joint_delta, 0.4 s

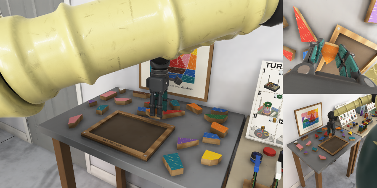R joints 116 50 50 109 -80 -67 -44, 705 -283 74, 0 0 -100, -100 -9 0, 47. Torso joints 652. Base. Camera 0 -597 455, 81 45 -38, 48 -87 -1

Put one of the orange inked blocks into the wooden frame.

R472466540521488494122495 T501 B500500500
